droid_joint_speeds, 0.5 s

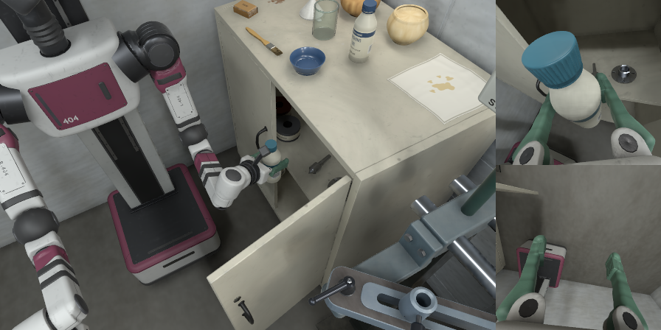R joints 50 5 54 9 -102 11, 562 -211 682, 0 0 -100, 0 -100 0, 100. L joints 7 3 86 -60 -113 -81, 294 418 690, -36 83 -44, 92 39 0, 56. Torso joints 596. Camera 857 122 1541, -55 20 -81, 44 89 -8

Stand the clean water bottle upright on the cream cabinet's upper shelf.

[-0.01, 0.00, -0.02, 0.00, 0.03, 0.00, 0.00, 0.00, -0.01, -0.03, 0.00, 0.02, 0.03, 0.48, -0.005]
